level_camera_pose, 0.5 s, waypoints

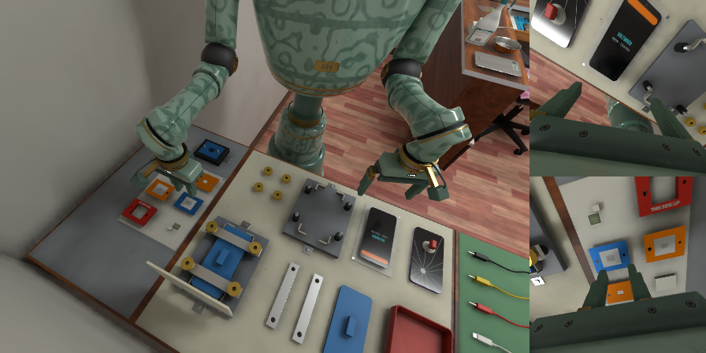R -179 548 338, 0 100 -1, -90 0 44, 32. L 324 497 314, 0 100 0, -100 0 7, 110. Base. Camera 602, 4 82 58, 100 -5 0
R455637334500600499410500544032 L581624329500600500400500507110 B500500500

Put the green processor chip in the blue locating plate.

R450639315500600499410500544032
